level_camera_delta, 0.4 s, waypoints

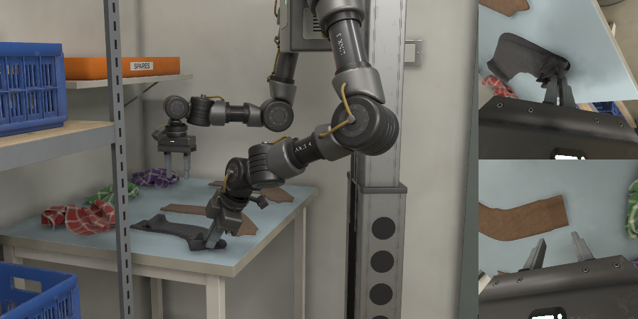R -193 354 1680, 0 100 0, -93 0 38, 50. L -74 433 1274, -41 85 33, 17 43 -89, 6. Base. Camera 1236, 0 18 98, 100 1 0

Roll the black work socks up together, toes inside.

L500494503489500499497 B500500500
